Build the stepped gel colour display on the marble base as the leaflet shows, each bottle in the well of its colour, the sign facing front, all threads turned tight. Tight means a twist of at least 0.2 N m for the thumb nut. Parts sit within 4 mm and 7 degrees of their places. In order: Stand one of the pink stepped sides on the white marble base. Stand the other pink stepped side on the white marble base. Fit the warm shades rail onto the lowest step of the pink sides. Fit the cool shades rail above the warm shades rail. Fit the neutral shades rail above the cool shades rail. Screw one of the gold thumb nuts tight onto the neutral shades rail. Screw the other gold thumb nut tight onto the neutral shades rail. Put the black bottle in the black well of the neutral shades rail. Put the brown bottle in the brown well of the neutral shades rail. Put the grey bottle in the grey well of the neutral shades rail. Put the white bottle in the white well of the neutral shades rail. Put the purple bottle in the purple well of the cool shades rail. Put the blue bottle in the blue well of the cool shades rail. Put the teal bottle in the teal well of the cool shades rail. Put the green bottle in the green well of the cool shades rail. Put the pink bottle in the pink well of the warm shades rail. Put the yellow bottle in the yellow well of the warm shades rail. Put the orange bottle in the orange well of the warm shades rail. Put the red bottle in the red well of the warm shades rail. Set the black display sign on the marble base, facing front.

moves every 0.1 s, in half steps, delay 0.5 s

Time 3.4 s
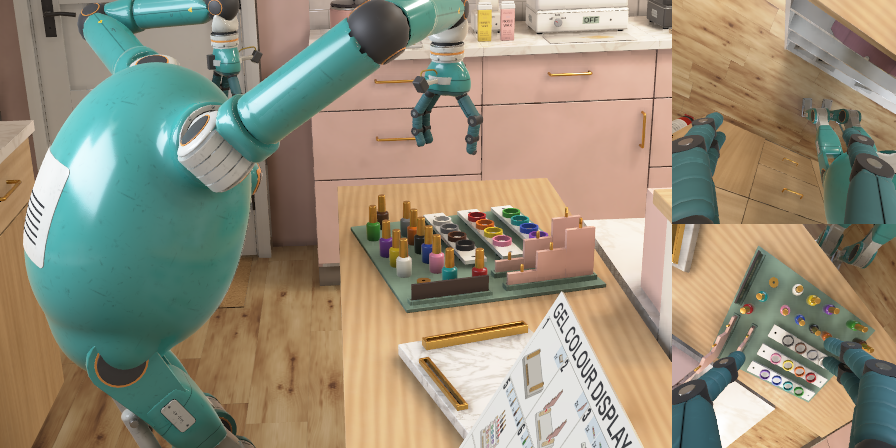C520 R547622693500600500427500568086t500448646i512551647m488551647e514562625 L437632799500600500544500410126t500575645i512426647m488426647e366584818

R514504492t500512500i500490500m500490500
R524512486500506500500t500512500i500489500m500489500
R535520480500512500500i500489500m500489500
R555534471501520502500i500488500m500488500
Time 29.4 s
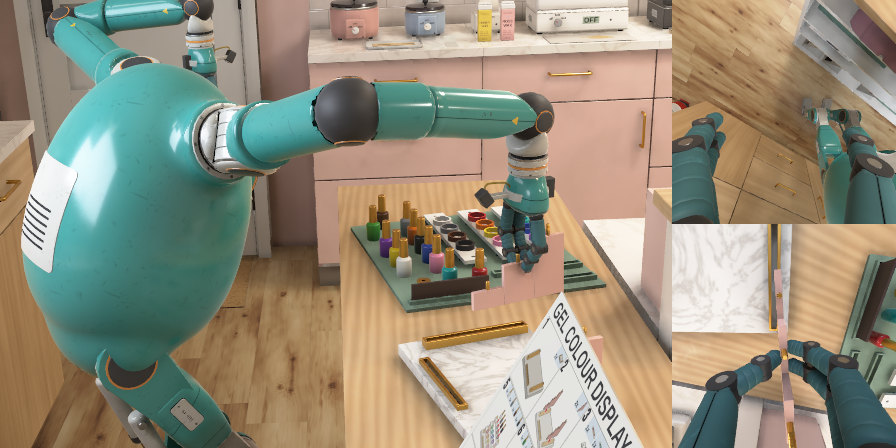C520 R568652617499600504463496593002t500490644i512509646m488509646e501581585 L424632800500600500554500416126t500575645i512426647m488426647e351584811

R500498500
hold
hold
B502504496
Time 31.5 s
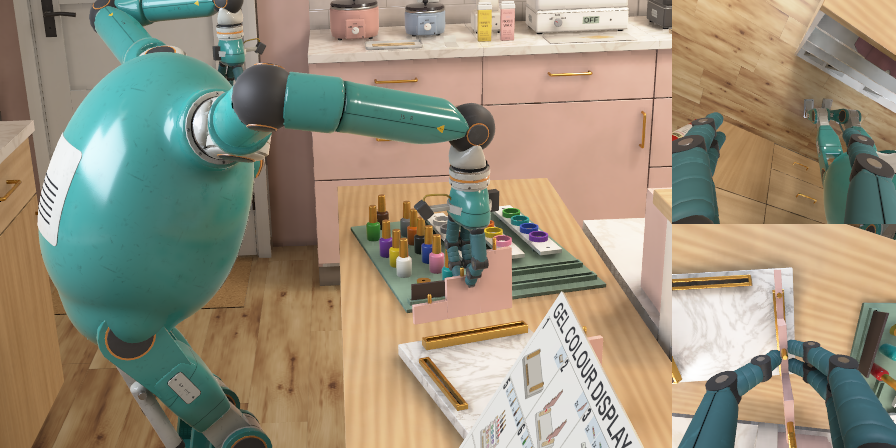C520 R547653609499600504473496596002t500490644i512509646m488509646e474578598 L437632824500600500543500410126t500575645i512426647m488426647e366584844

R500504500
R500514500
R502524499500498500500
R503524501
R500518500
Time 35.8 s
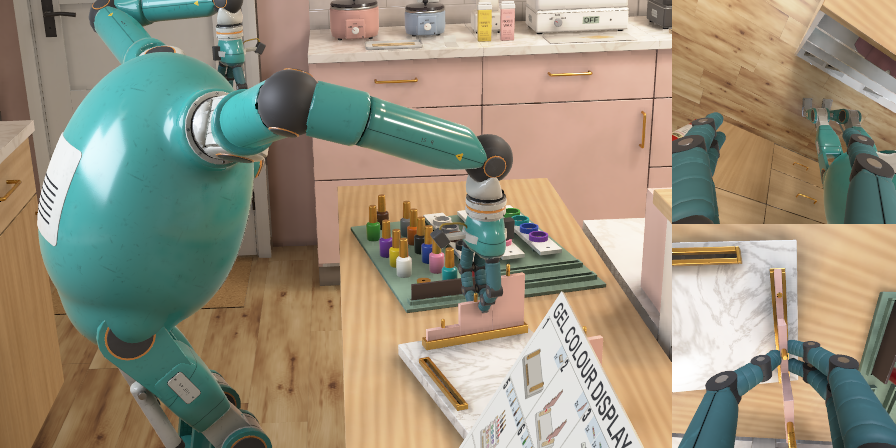C520 R552664611498600507472492596002t500490644i512509646m488509646e483581599 L437632824500600500543500410126t500575645i512426647m488426647e366584844

R500498500t500495500i500506500m500506500
R500488500t500485500i500515500m500515500
R500474500t500481500i500519500m500519500
R501452502
R503432505t500491500i500509500
R506410527m500504500
R509402552500504500500
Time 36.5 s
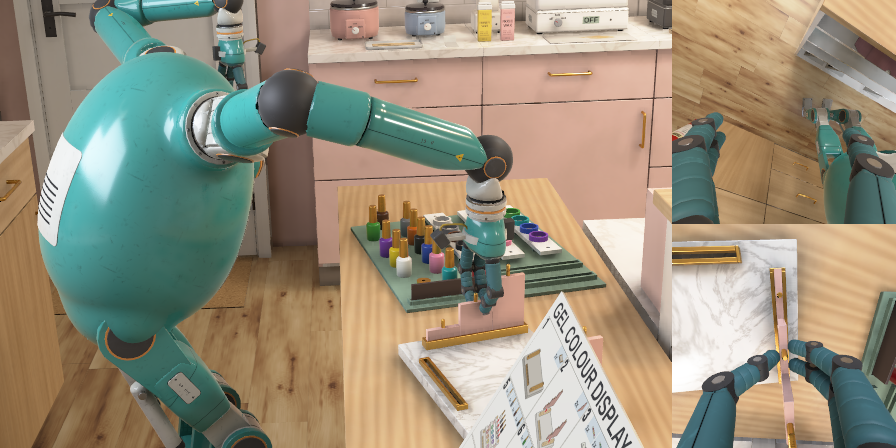C520 R552664611498600507472492596010t500486645i512513646m488513646e483581599 L437632824500600500543500410126t500575645i512426647m488426647e366584844

R514424586498518501500
R520460615499532503500
R520492629501544502500
R520512632500552500500
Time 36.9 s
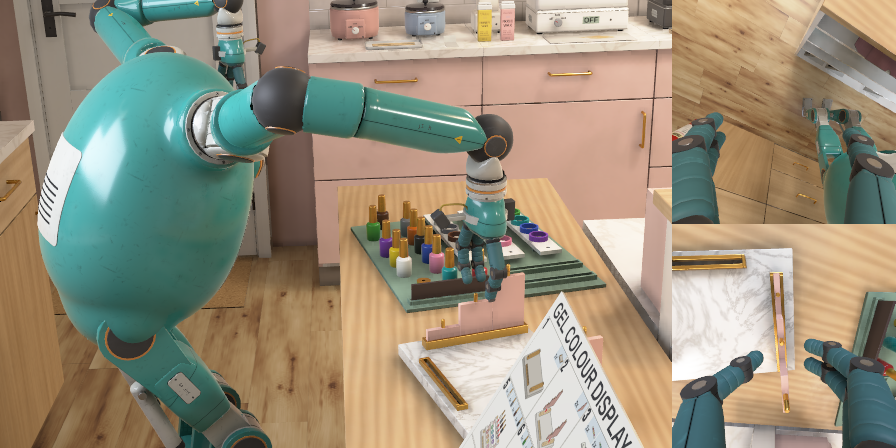C520 R552654611498600508472492596046t500468645i512531646m488531646e481580599 L437632824500600500543500410126t500575645i512426647m488426647e366584844

R520522632500558500500
R520522632500562500500
R521522631500566500500
R521522631498568501500e587526561
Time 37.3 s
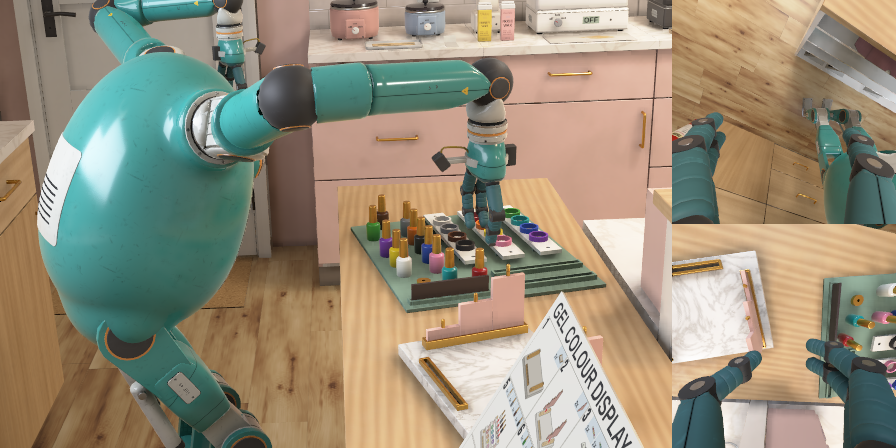C520 R555638628499600507484493598048t500467645i512532646m488532646e485579601 L437632824500600500543500410126t500575645i512426647m488426647e366584844

R521522631498568501500e588524574
R522520632500568500500e586524587
R521524631500568500500e580526592
R521522631500564500500e570520603
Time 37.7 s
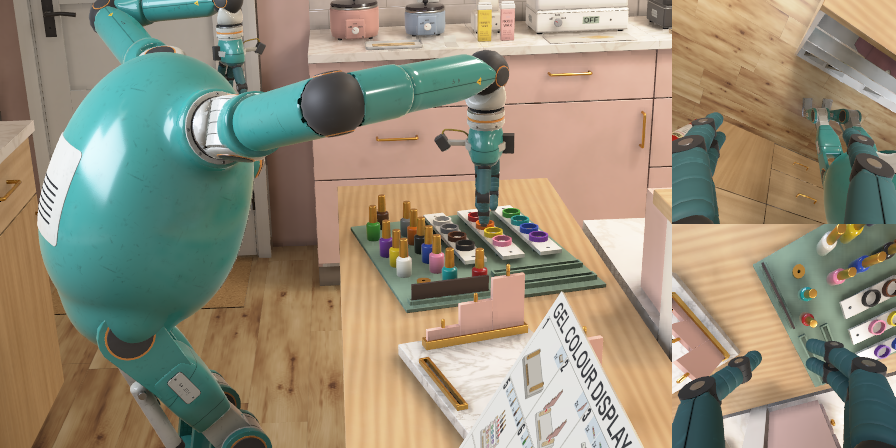C520 R560642657501600506525494597048t500467645i512532646m488532646e500584607 L437632824500600500543500410126t500575645i512426647m488426647e366584844

R520522629499558503500
R521520626501552502500
R519524614500542500500
R515524595500532500500
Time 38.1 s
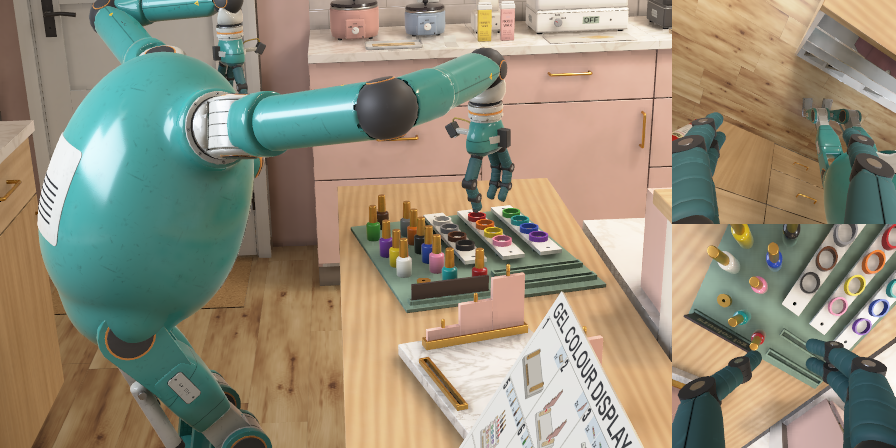C520 R564647685503600503569496573048t500467645i512532646m488532646e519590623 L437632824500600500543500410126t500575645i512426647m488426647e366584844

R510526559500518500500
R503526526502508499500
R501516506
hold
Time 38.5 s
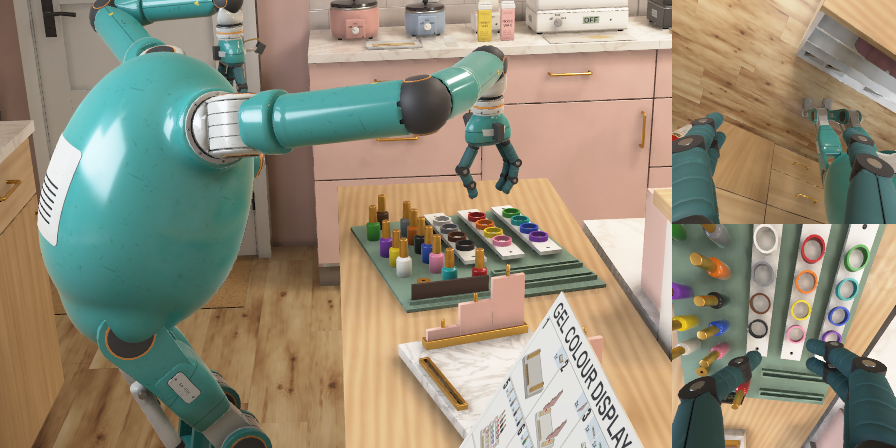C520 R569652713502600500593498536048t500467645i512532646m488532646e533595647 L437632824500600500543500410126t500575645i512426647m488426647e366584844

R500500500
R500500500500500500500
hold
R500500500
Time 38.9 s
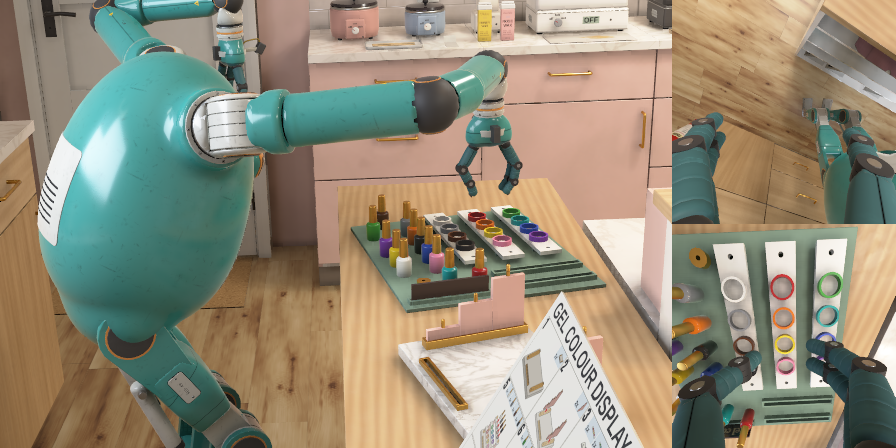C520 R571657727502600499598498521048t500467645i512532646m488532646e537599661 L437632824500600500543500410126t500575645i512426647m488426647e366584844

hold
hold
R500508500
R500518500
R500530500
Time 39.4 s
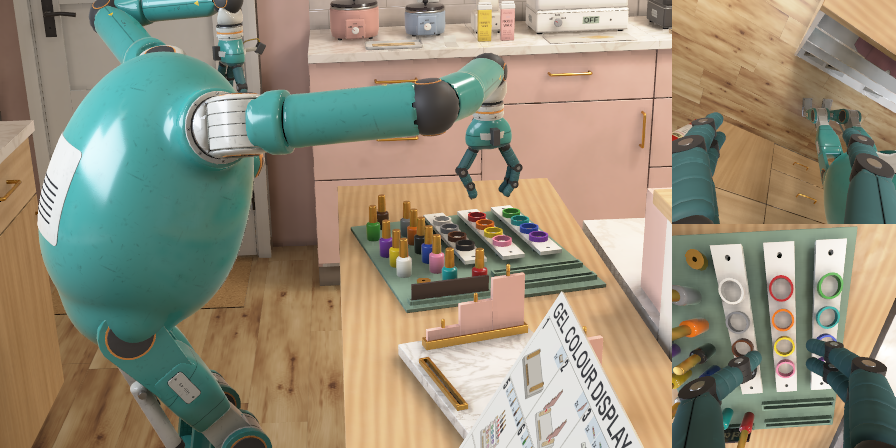C520 R571658727502600500598498521048t500467645i512532646m488532646e537599661 L437632824500600500543500410126t500575645i512426647m488426647e366584844

R499540503498500501500e502510508
R499546503
R500544500
R499544498
R500542500
R500534500
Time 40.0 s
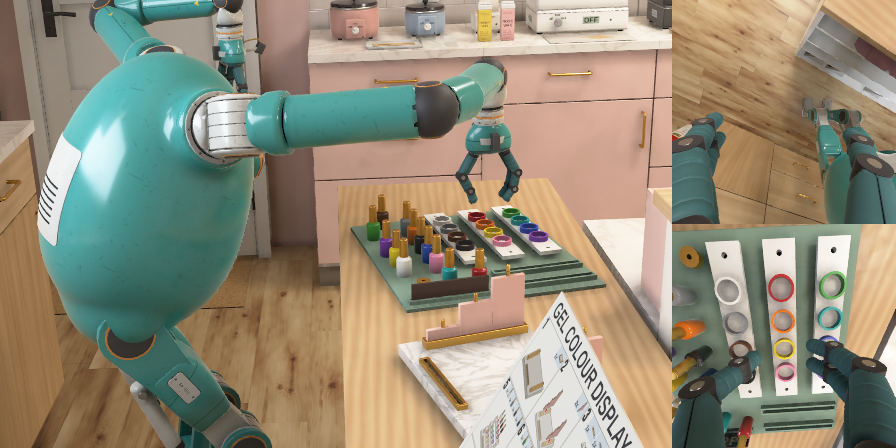C520 R571661727502600500598498521048t500467645i512532646m488532646e537601661 L437632824500600500543500410126t500575645i512426647m488426647e366584844

R500524500
hold
hold
hold
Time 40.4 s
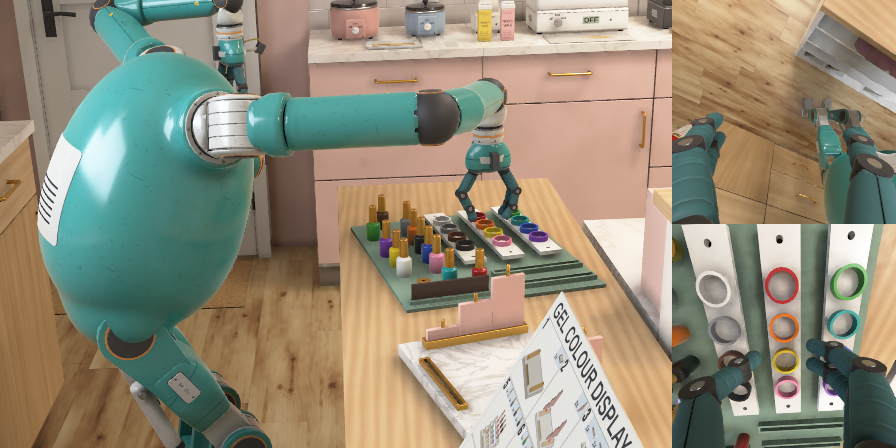C520 R571671728502600499598499521048t500467645i512532646m488532646e537604662 L437632824500600500543500410126t500575645i512426647m488426647e366584844

R500500500
Rt500503500i500496500m500496500
Rt500504500
Ri500496500m500495500
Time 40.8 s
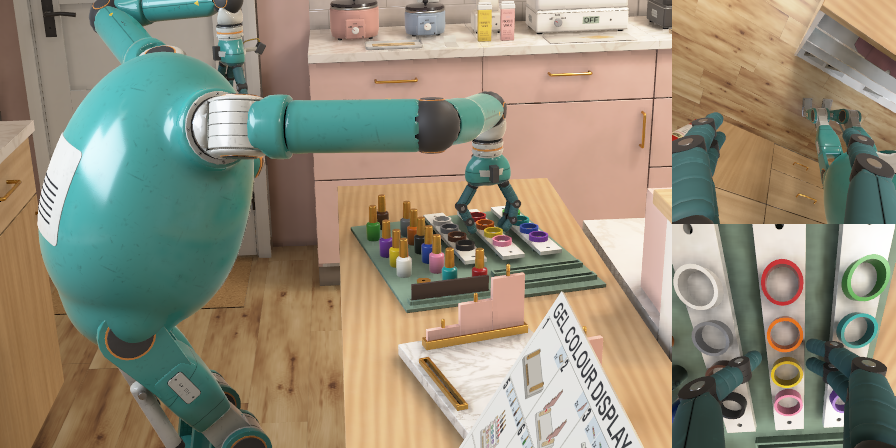C520 R571676728502600499598499521048t500467645i512532646m488532646e537607662 L437632824500600500543500410126t500575645i512426647m488426647e366584844

Rt500504500i500496500m500495500
Rt500504500i500496500m500496500
Ri500496500m500496500
Rt500504500i500496500m500496500
Rt500504500i500496500m500496500
Ri500496500m500496500
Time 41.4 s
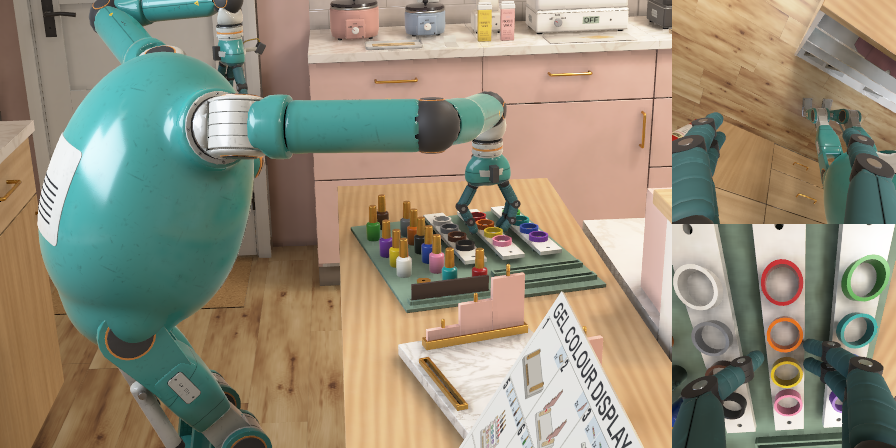C520 R571676728502600499598498521042t500470645i512529646m488529646e537607662 L437632824500600500543500410126t500575645i512426647m488426647e366584844

Rt500504500i500496500m500496500
Ri500501500m500495500
Rt500504501m500501500
Rt500504501m500501500
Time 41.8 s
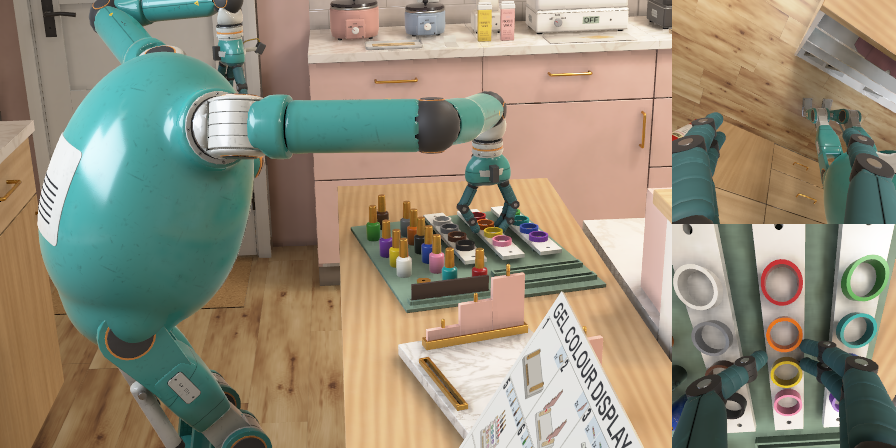C520 R571676728502600499598498521033t500474645i512524646m488524646e537607662 L437632824500600500543500410126t500575645i512426647m488426647e366584844

Rt500503499i500496499m500496499
Rt500511495i500489497m500488496
Rt500518491i500483495m500482494
Rt500521490i500482494m500481493
hold
Rt500521491
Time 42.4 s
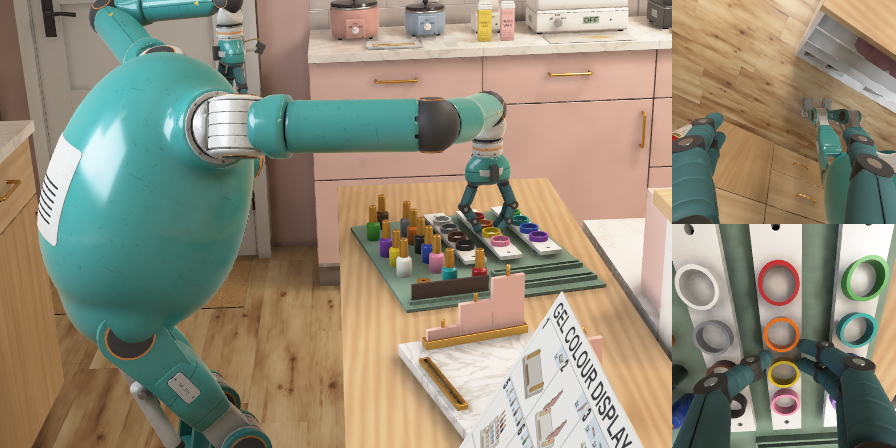C520 R571676728502600499598499521026t500480646i512523646m488522647e537607662 L437632824500600500543500410126t500575645i512426647m488426647e366584844

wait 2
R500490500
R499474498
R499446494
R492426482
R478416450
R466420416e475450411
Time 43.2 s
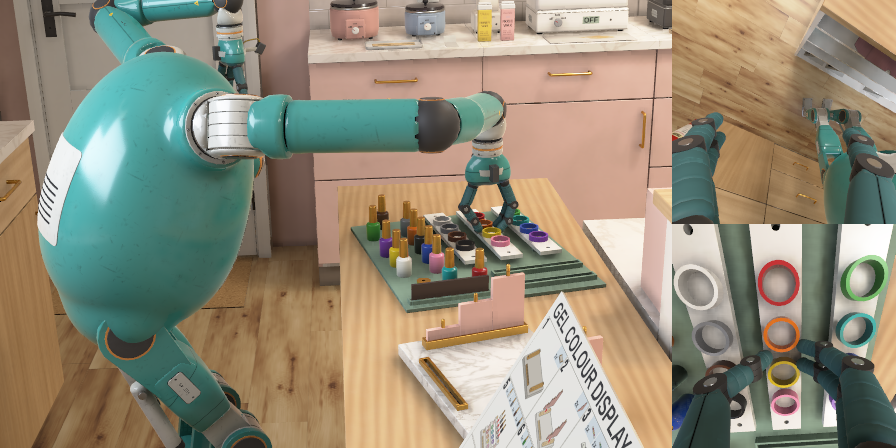C520 R571676728502600499598498521025t500479645i512522646m488521647e537607662 L437632824500600500543500410126t500575645i512426647m488426647e366584844

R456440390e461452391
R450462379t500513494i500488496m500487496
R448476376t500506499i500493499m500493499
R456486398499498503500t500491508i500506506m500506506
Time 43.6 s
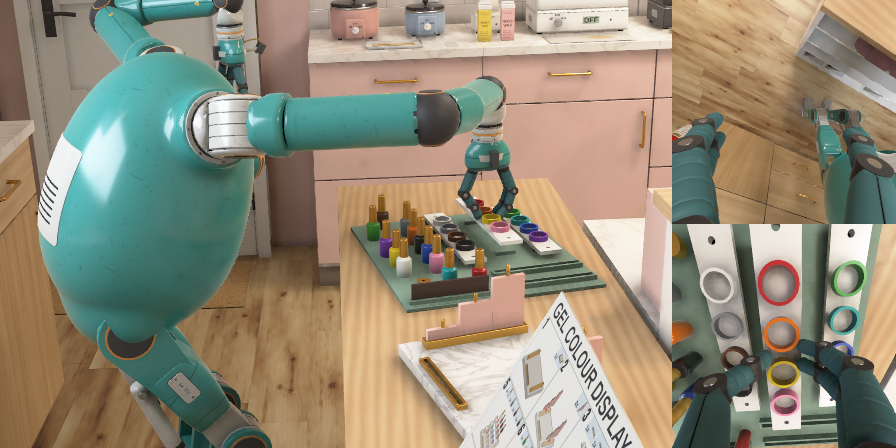C520 R570666726502600499598498521025t500479645i512522646m488521647e537602659 L437632824500600500543500410126t500575645i512426647m488426647e366584844

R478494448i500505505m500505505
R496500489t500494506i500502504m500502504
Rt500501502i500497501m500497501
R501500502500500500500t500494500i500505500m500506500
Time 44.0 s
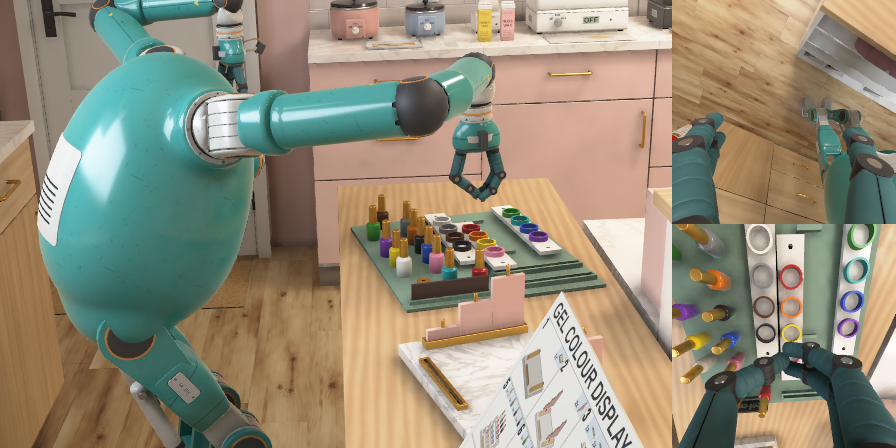C520 R562653704503600500598497521000t500497638i512506641m488505641e529593637 L437632824501600500543500410126t500575645i512426647m488426647e366584844

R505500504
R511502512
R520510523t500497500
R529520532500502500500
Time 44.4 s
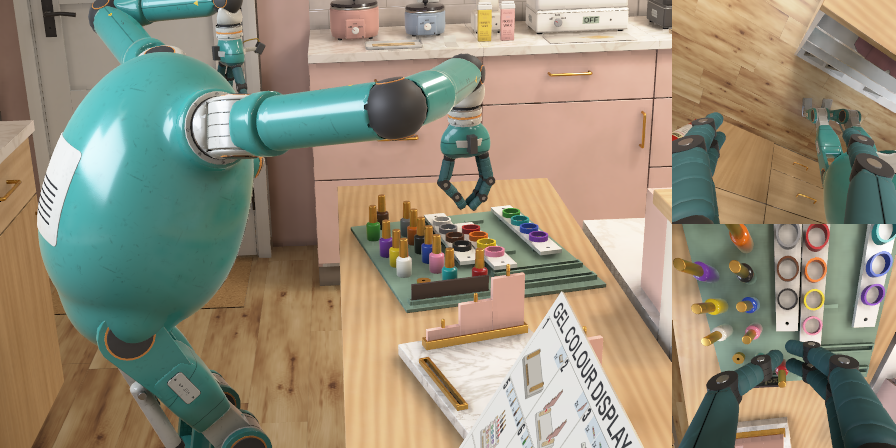C520 R556651691502600500598498522003t500490645i512510646m488509647e521590625 L437632824500600500543500410126t500575645i512426647m488426647e366584844

R542532545501502502500
R551538556501502502500
R552540558499502503500
R544534549
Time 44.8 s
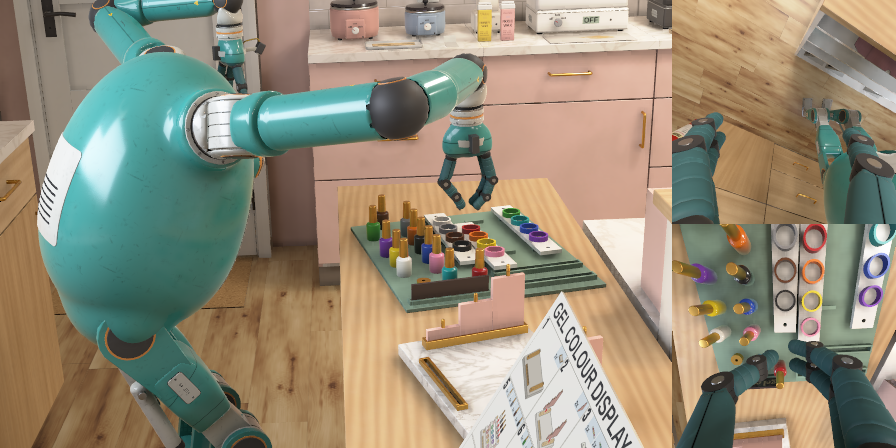C520 R557651692502600500598498522012t500485645i512513646m488514646e522591626 L437632824500600500543500410126t500575645i512426647m488426647e366584844

R527526531500502500500
R512518514
R505508504
hold
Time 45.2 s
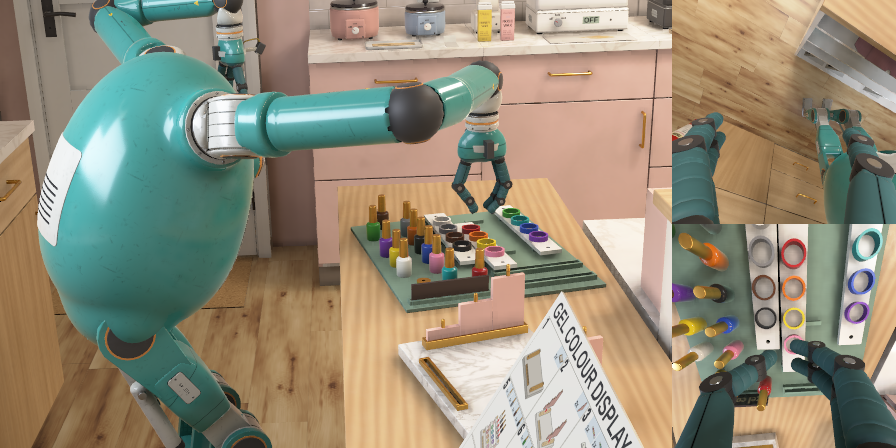C520 R566657702501600500598499521014t500484645i512515646m488515647e529596636 L437632824500600500543500410126t500575645i512426647m488426647e366584844

R500500500
hold
hold
hold
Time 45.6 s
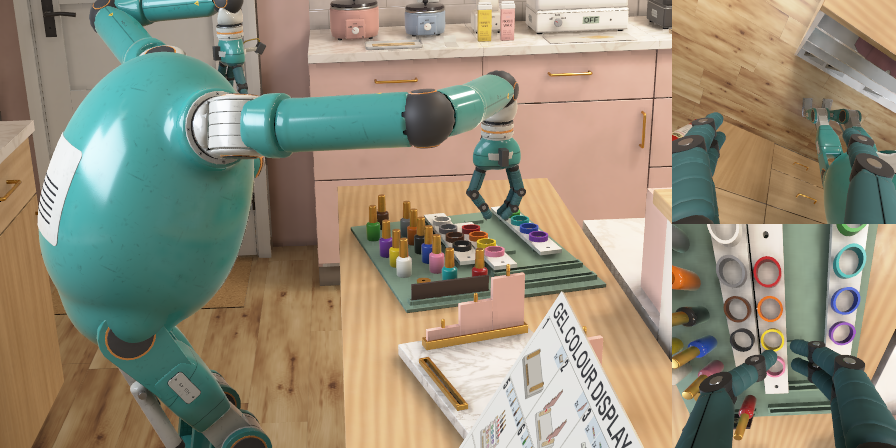C520 R572663709499600499598501519014t500484645i512515646m488515647e533600646 L437632824500600500543500410126t500575645i512426647m488426647e366584844

hold
R500504500
R499512498
R496524498
R496530498500502500500e498502497
R496532498e499504498
R497528499
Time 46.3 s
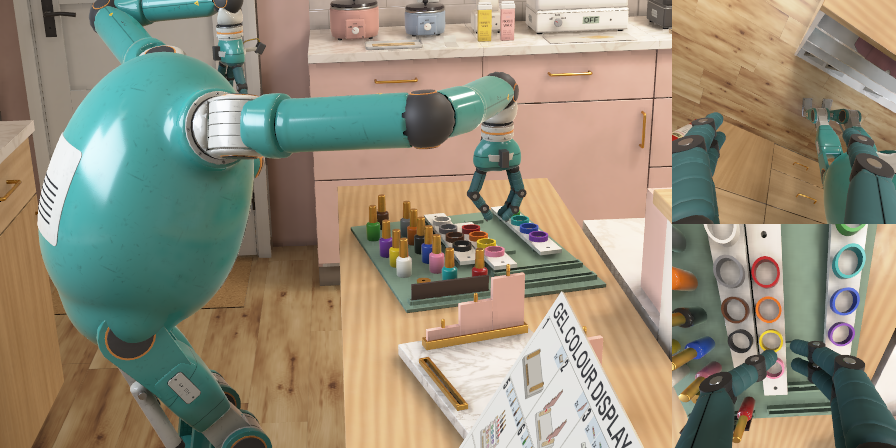C520 R572663709500600500598500519014t500484645i512515646m488515647e533600646 L437632824500600500543500410126t500575645i512426647m488426647e366584844

R497530499
R500522500
R500518500
R500514500
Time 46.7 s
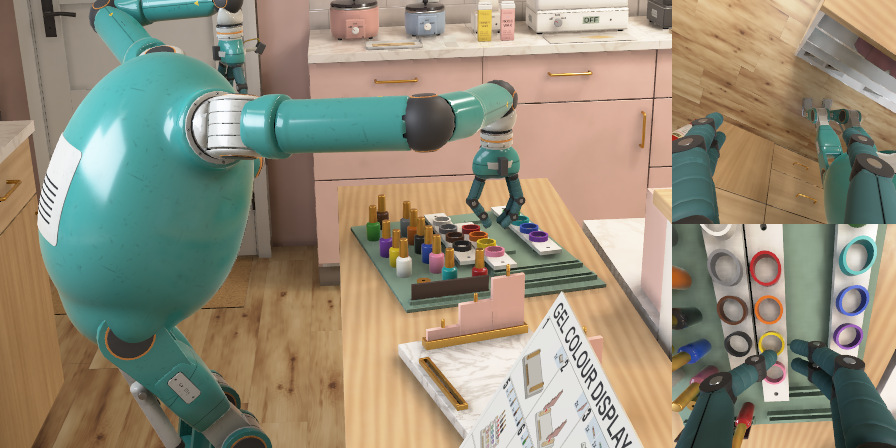C520 R572668709500600499598501519014t500484645i512515646m488515647e533601645 L437632824500600500543500410126t500575645i512426647m488426647e366584844

hold
R503502501
R505500501
R508500502
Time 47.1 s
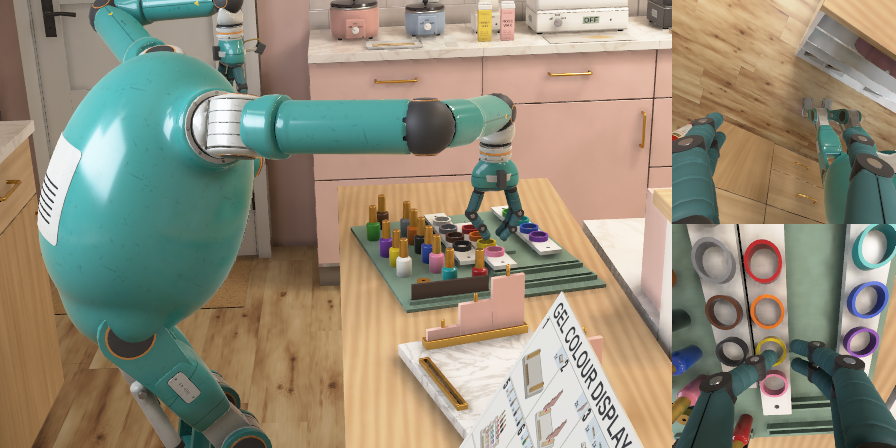C520 R571673708500600499598500519014t500484645i512515646m488515647e533604645 L437632824500600500543500410126t500575645i512426647m488426647e366584844

R511500503
R513500502
R515500503
R518500504
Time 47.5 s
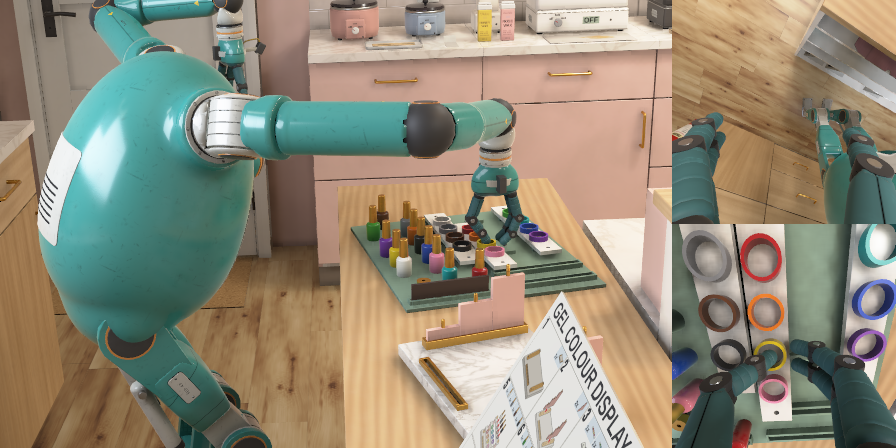C520 R571675708500600499598500518014t500484645i512515646m488515647e533604646 L437632824500600500543500410126t500575645i512426647m488426647e366584844

R521500504
R521500504
R518500504
R515500503
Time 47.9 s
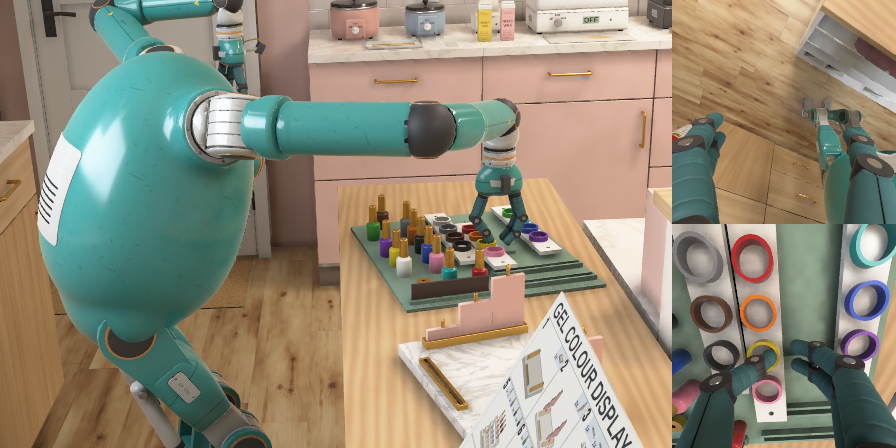C520 R574675709500600499598500519014t500484645i512515646m488515647e534605647 L437632824500600500543500410126t500575645i512426647m488426647e366584844

R511500503
R506500503
hold
R502498499
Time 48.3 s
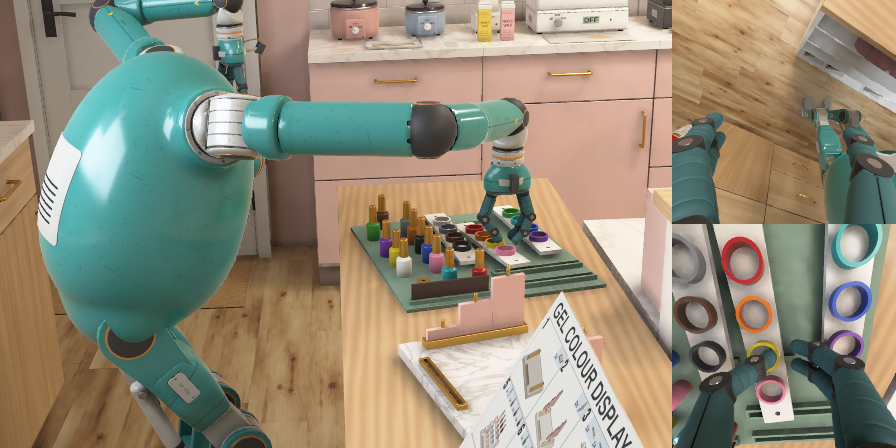C520 R578675710500600500598501519014t500483645i512515646m488515647e535606650 L437632824500600500543500410126t500575645i512426647m488426647e366584844

R499496498
R497494499
hold
hold
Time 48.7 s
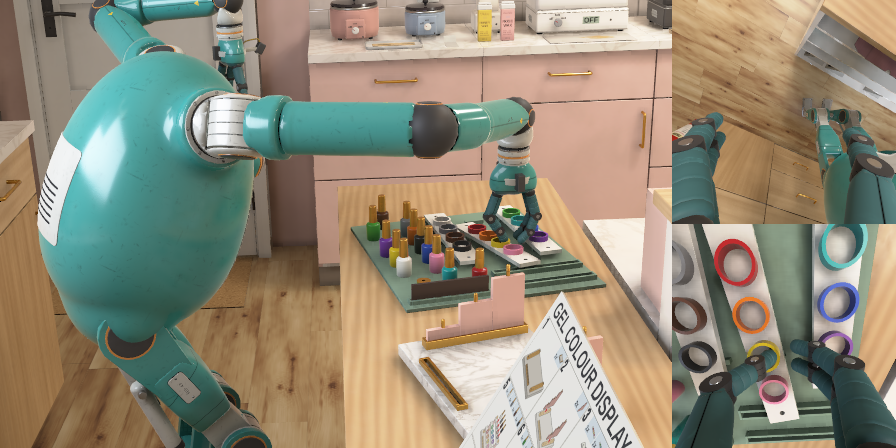C520 R580675710500600500598501519014t500483645i512515646m488515647e535606652 L437632824500600500543500410126t500575645i512426647m488426647e366584844

hold
R499490498t500491500i500509500m500509500
R497476499t500483500i500518500m500517500
R494460506499500498500m500516500
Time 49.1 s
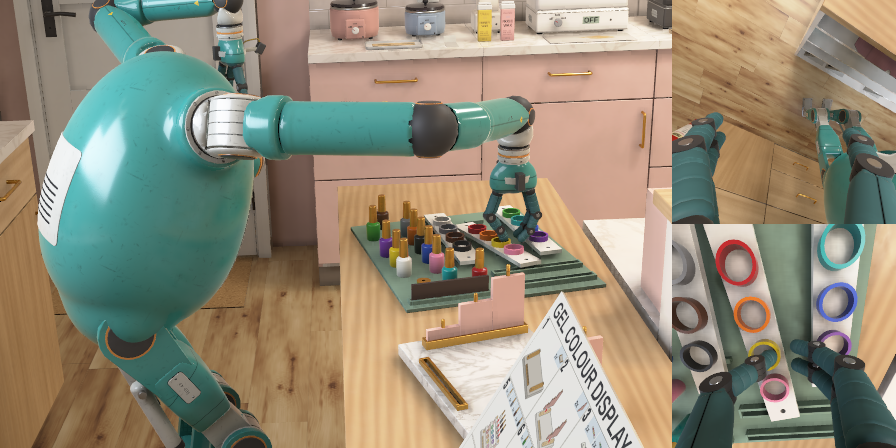C520 R580675710500600500598500519014t500484645i512515646m488515647e535606652 L437632824500600500543500410126t500575645i512426647m488426647e366584844

R487452510496500498500
R479448516495500496500
R473450522494500497500
R477460520494500497500e500476509
R485476513e500480509
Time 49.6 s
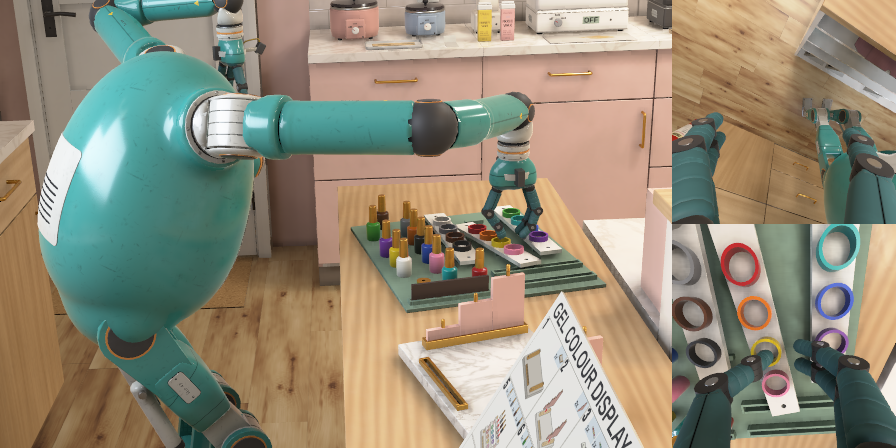C520 R580672710500600500598500518028t500476645i512522647m488522647e535605651 L437632824500600500543500410126t500575645i512426647m488426647e366584844

R493490504
R498494501
hold
hold
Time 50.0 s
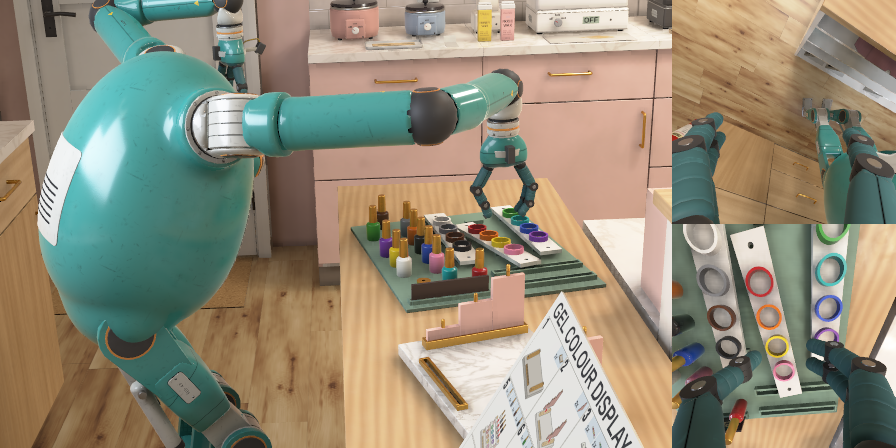C520 R576661713502600496598498519048t500467645i512532647m488532647e535600652 L437632824500600500543500410126t500575645i512426647m488426647e366584844

hold
hold
hold
R500508500500496500500
